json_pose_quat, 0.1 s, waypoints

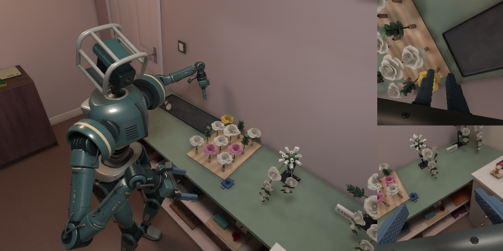R 439 -176 412, 63 59 -51, 68 -73 0, 110. L 200 666 253, 32 -21 -92, -42 84 -34, 20. Base. Camera 665 -726 1147, -30 73 -61, 92 40 2
{"right": {"position": [0.439, -0.176, 0.412], "rotation": [0.181, -0.809, -0.320, -0.459], "gripper": 0.110}, "left": {"position": [0.200, 0.666, 0.253], "rotation": [0.133, -0.239, 0.951, -0.143], "gripper": 0.020}, "base": [0.000, 0.000, 0.000]}

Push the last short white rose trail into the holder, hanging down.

{"right": {"rotation": [0.177, -0.809, -0.318, -0.462]}, "left": {"position": [0.168, 0.680, 0.237], "rotation": [0.118, -0.249, 0.954, -0.117]}, "base": [0.000, 0.000, 0.001]}
